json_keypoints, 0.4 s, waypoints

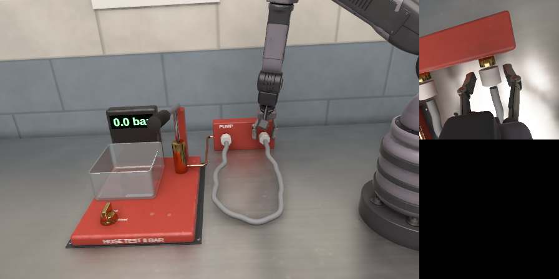R 425 -42 69, 26 -25 -93, -70 -71 0, 46. Camera -89 667 461, 67 -62 -42, -70 -72 -5
{"arm": {"points": [393.7, -11.8, 180.5, 448.1, -18.5, 68.7, 401.4, -65.9, 68.6]}}

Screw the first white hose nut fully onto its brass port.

{"arm": {"points": [421.9, 12.9, 208.2, 475.0, 4.4, 96.4, 430.5, -40.8, 96.7]}}
